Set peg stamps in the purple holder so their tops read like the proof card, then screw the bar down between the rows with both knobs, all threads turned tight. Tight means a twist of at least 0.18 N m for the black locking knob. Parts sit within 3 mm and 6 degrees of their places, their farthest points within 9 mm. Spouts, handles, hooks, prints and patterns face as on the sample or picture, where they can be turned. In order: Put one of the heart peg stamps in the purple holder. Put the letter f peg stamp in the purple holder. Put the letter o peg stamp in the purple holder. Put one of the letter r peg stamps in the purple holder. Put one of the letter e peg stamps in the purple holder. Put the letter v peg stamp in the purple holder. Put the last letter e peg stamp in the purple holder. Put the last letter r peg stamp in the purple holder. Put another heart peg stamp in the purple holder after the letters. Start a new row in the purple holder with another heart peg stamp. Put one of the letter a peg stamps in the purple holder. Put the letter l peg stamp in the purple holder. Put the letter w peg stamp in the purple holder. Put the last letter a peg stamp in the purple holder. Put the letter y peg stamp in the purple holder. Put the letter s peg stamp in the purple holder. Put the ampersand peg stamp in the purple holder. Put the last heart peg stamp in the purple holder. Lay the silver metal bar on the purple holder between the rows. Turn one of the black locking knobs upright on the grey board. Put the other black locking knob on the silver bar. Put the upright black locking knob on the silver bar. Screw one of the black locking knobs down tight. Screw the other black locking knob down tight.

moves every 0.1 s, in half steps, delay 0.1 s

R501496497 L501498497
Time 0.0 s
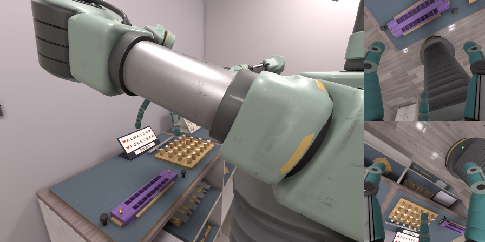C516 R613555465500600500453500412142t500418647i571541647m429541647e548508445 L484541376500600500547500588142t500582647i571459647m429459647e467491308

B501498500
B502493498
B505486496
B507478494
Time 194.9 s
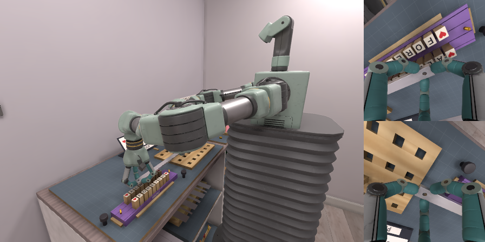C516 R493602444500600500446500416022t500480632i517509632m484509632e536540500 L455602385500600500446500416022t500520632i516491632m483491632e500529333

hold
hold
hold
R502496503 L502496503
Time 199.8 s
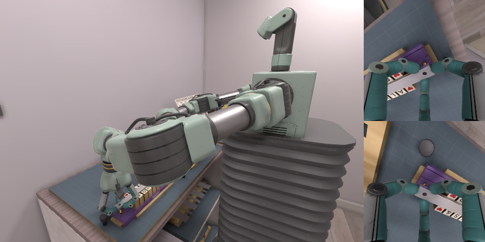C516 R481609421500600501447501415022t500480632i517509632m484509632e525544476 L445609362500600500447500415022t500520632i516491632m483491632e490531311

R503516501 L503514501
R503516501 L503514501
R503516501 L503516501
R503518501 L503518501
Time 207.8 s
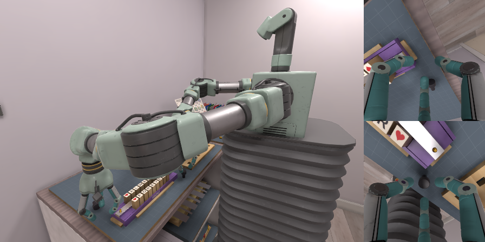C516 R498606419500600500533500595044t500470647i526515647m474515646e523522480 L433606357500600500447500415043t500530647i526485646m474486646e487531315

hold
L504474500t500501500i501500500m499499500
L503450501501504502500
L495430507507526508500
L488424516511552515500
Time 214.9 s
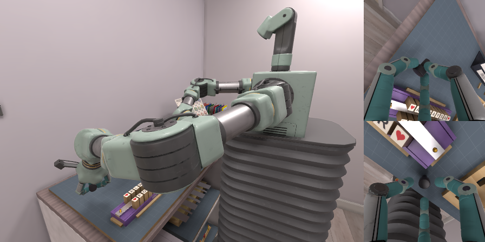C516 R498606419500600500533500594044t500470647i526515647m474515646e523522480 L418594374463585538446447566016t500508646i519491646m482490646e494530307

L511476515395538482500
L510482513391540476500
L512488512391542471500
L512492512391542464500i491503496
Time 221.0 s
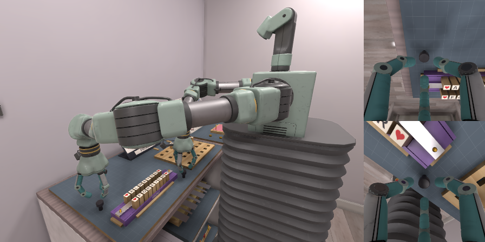C516 R498606419500600500533500594044t500470647i526515647m474515646e523522480 L422601372500600500502500600040t500528647i524486646m476486647e478526331

L505502501500416500500
L504502500500400500500
L504502500500392500500
L503502501500388500500
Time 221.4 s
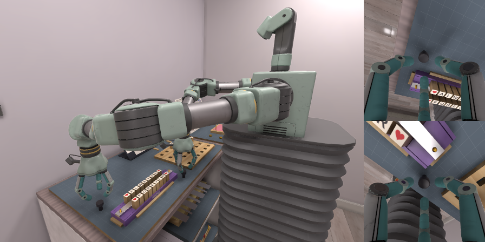C516 R498606419500600500533500594044t500470647i526515647m474515646e523522480 L423602373500600500461500592044t500530647i526485646m474485647e478527331

L503502501500388500500
L503502501501388502500
L504502500500388500500
L504502500501386502500
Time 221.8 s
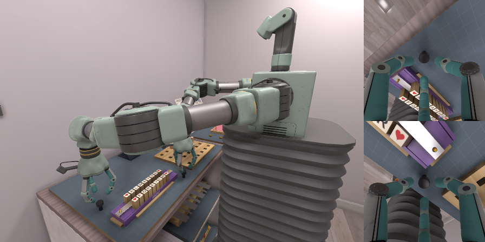C516 R498606419500600500533500594044t500470647i526515647m474515646e523522480 L423603373500600500417500556044t500530647i526485646m474485647e478529331

L504502500500386500500
L504502500500386500500
L503502501500388500500
L503502501500388500500
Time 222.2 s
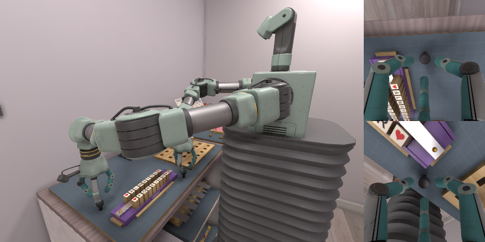C516 R498606419500600500533500594044t500470647i526515647m474515646e523522480 L423603372500600500400500501044t500530647i526485646m474485647e479531330

L503502501500388500500
L503502501500386500500
L504502500500386500500
L504502500500386500500
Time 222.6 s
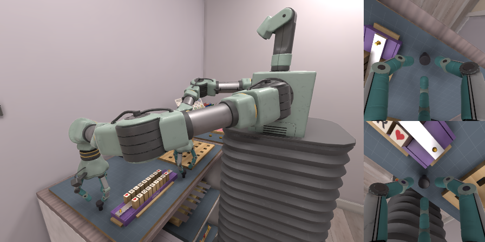C516 R498606419500600500533500594044t500470647i526515647m474515646e523522480 L423604372500600500416500446044t500530647i526485646m474485647e479533331

L504502500500386500500
L504502500500388500500
L503502501500388500500
L504502502500388500500
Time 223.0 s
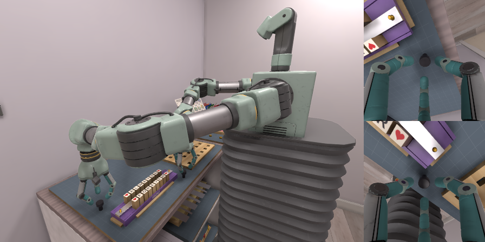C516 R498606419500600500533500594044t500470647i526515647m474515646e523522480 L423605372500600500460500408044t500530647i526485646m474485647e479535330

L503502501500390500500
L503500501500404500500
L504500500500422500500
L504498500500450500500
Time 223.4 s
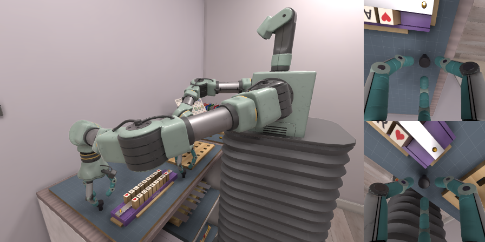C516 R498606419500600500533500594044t500470647i526515647m474515646e523522480 L423606372500600500513500401044t500530647i526485646m474485647e480537331

hold
hold
hold
hold
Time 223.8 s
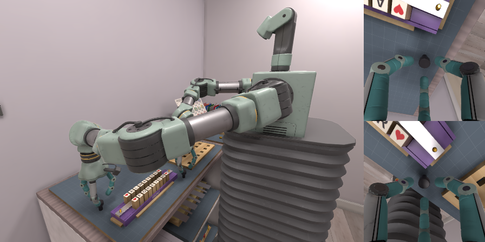C516 R498606419500600500533500594044t500470647i526515647m474515646e523522480 L423606372500600500529500404044t500530647i526485646m474485647e480538330

hold
hold
hold
L501498502
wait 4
R504508500t500505500i495497500m504498500 L503508501t500495500i496502500m504503500
R506520499 L501520502498498501500
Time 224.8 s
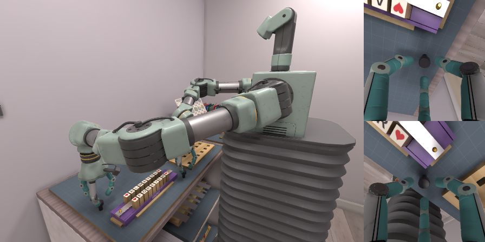C516 R498606419500600500533500594044t500470647i526515647m474515646e523522480 L422606372500600500529500404044t500530647i526485646m474485647e480538331

R506530499t500505500i495497500m504498500 L501528502t500495500m504503500
R504530500t500505500i495497500m504497500 L501528502t500495500i496502500m504502500
R503522501t500505500i495497500m504497500 L503520501t500495500i496502500m504502500
R503514501t500505500i495497500m504497500 L504514502t500495500i496502500m504502500
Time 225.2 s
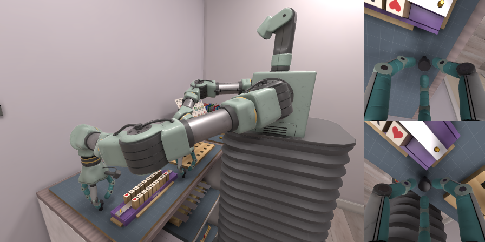C516 R499610419500600500533500594033t500476647i520512647m478513646e523524480 L422610372500600500530500405033t500524647i522487646m479488647e480540332

Rt500505500i495497500m504498500 Lt500495500i496502500m504503500
Rt500505500i495497500m504498500 Lt500495500i496502500m504503500
Rt500501500i499499500m504498500 Lt500495500i496502500m504503500
R504494502t500502499i497498498m501499499 L503494501t500499500i500501500m501500500
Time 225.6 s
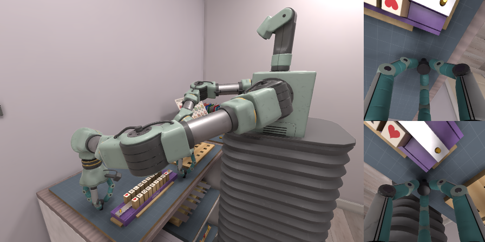C516 R499612419500600500533500594022t500481647i516509647m482510647e523526480 L422612373500600500530500405023t500518647i518489646m483490647e480541332

R504474502t500505497i493496496m505497497 L503484501t500496498i496503498m505503497
R503448501501496502500t500508497i490494495m508495496 L502472499t500493496i492505495m509505495
R498416501501486502500t500506497i492495496m507496497e501450506 L504460500t500492496i490506495m510506495
R497400502501472502500e503434505 L504450500
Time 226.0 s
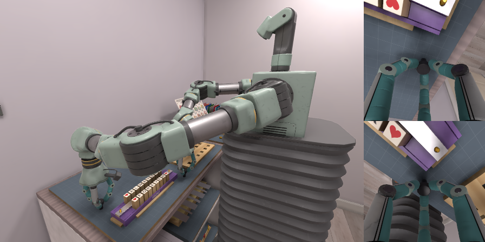C516 R499610419500600500533500595021t500482646i515509647m483510646e523524480 L422611373500600500530500405021t500517647i517490646m484491646e480541332

R488408503500446500500e504438502 L507442500i491505496
R479430503500422500500 L508434498500498500500
R472456504500402500500 L518434494500494500500
R470474504500392500500 L526438489500490500500
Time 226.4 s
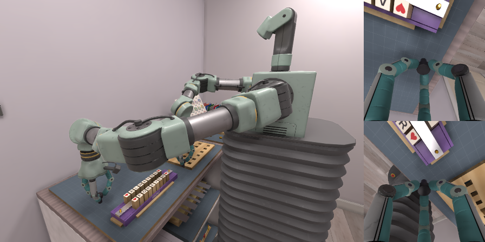C516 R497596419500600500512500599020t500482646i515509647m483509646e524514481 L423603372500600500530500405020t500516646i517490646m484491646e479537331

R470486504500388500500t500507498i492494496m508496497 L545450481500482500500
R469492502500388500500t500508497i491493495m509495496 L559460475500476500500
R469494502500388500500i490493495 L572474469500470500500
R469496502500386500500 L579486468500468500500
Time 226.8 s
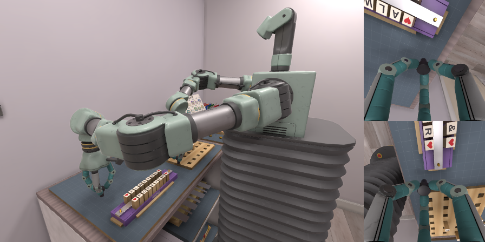C516 R492594420500600500457500590020t500482646i515509647m483509646e524511479 L427596370500600500537500407020t500516646i517490646m484491646e482533325

R468500505500386500500 L582498466502466499500
R468504505501386502500 L579506468502466499500
R468510505501388502500 L565516472502472499500
R470518504501392502500 L549522481500480500500
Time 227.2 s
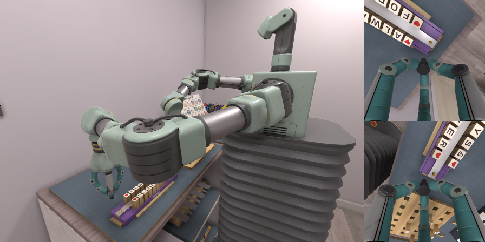C516 R487594420500600500414500552020t500482646i515509647m483509646e523510476 L439595365500600500552500415020t500516646i517490646m484491646e488533314

R476532502500408500500 L532530488500488500500
R483544503500430500500 L521532492
R491538501498458501500 L512526497500496500500
Rt500505498i493495497m506497497
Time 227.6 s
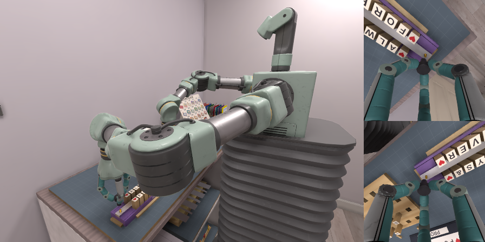C516 R482598420500600500400500504020t500482646i515509647m483509646e523513473 L445599362500600500560500420020t500516646i517490646m484491646e492534310

R501508502
R503500501500496500500
hold
hold
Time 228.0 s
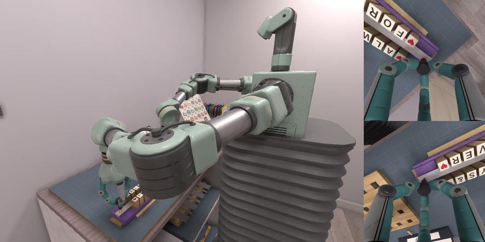C516 R482601421500600499400500495020t500482647i515509647m483510646e522515473 L445601362500600500560500420020t500516646i517490646m484491646e492535309

hold
L503496501
hold
L503496498
R502498499 L504496495
R502502499
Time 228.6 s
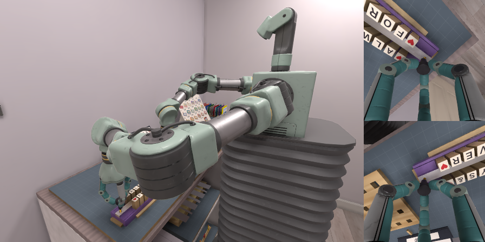C516 R481601421500600500400500494020t500482647i515509647m483510646e522515472 L445601362500600500560500420020t500516646i517490646m484491646e492535309

R502506499 L502498496
R504510500 L502502499
R503512501 L502506499
L503508501
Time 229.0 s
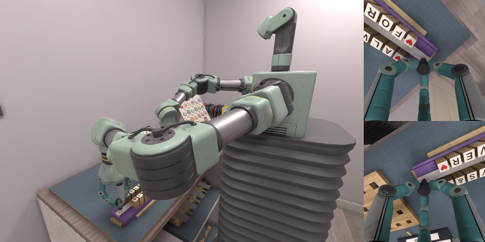C516 R481602420500600500400500494020t500482647i515509647m483510646e522516472 L445601361500600500560500420020t500516646i517490646m484491646e492535309

L503510501
hold
L503504501
hold
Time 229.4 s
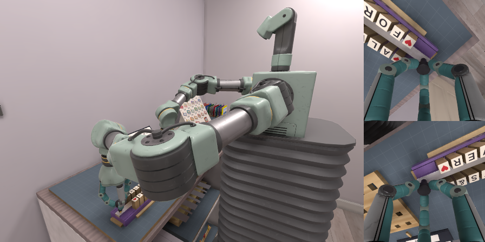C516 R481603420500600500400500494020t500482647i515509647m483510646e522517472 L445603361500600500560500420020t500516646i517490646m484491646e492536309

hold
Li490504496m508506496
hold
R504498502500506500500t500507497i492493495m507495496 L503496501500504500500t500492496i488505494m510507494
R503498501500530500500t500510496i488491493m511493495 L503496501500530500500t500487494i483509491m516510491
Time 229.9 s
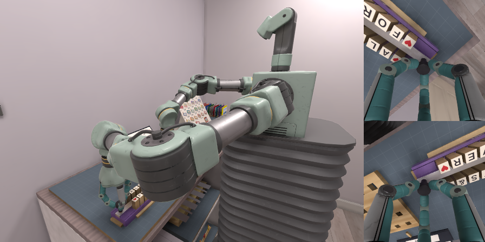C516 R481603420500600500400500494020t500482647i515509647m483510646e522517472 L445604361500600500560500420020t500516646i517490646m484491646e492536309

R503498501500562500500 L503496501500562500500
R503498501500598500500i487492493m511493494 L500496500500600500500t500487494m517510491
R503498501500626500500 L500496500500628500500i484510491m517509490
R501498502500644500500e500522504 L500496500500646500500
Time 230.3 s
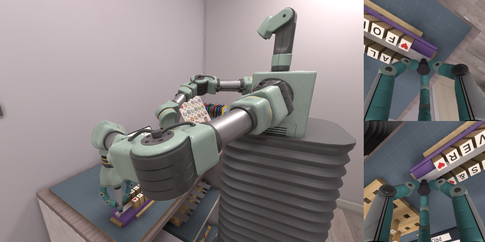C516 R481604420500600500402500517020t500482647i515508647m484510646e522517472 L445604361500600500540500408019t500516646i516489646m484492646e492536309

R501498502500654500500 L498496501500656500500
R502498503500658500500 L499496503500660500500
R502498503501660502500 L499496503500662500500
R502498503501660502500 L502496503500662500500
